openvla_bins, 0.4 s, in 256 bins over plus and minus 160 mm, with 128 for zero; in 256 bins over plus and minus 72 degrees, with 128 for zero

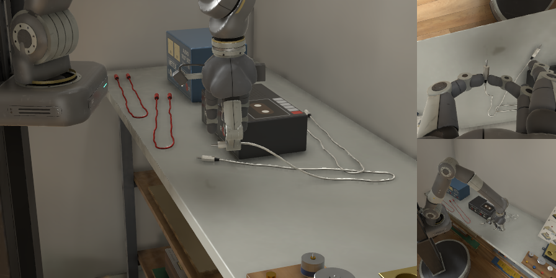R 43 7 1312, 4 92 39, -6 -39 92, 5, tips 0 -17 157, 30 96 175, 0 12 160, -30 96 175. Base. Camera 571, -1 -94 -35

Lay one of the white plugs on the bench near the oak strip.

175 104 60 125 139 127 0 128 128 128 128 128 128 128 128 128 128 128 128 128 128 128
